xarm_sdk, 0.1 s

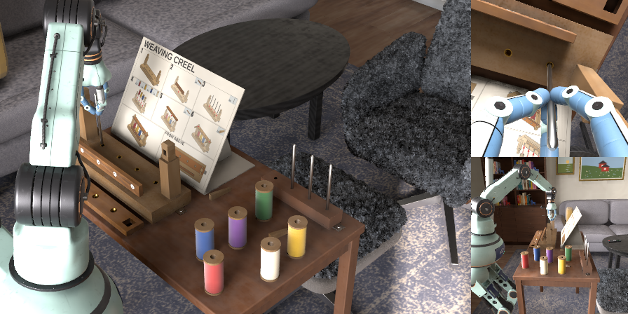R 373 475 161, 0 0 -100, 19 98 0, 3, tips 0 -8 147, 9 4 147, -9 5 147. Base. Camera -518 -1058 1229, 55 60 -58, 74 -68 0
arm.set_servo_cartesian([373.0, 474.5, 161.2, -180.0, 0.0, 169.0])
arm.set_gripper_position(16)
arm.move_thumb(0.0, -8.3, 146.7)
arm.move_index(8.7, 4.4, 147.4)
arm.move_middle(-8.9, 4.7, 147.3)
base.move(0.0, 0.0, 0.0)

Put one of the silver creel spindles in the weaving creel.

arm.set_servo_cartesian([373.2, 474.9, 154.6, -180.1, 0.0, 169.0])
arm.set_gripper_position(0)
arm.move_thumb(0.0, -3.0, 144.1)
arm.move_index(-5.0, 0.2, 139.9)
arm.move_middle(5.6, 0.1, 139.5)
base.move(-0.1, -0.1, 0.0)
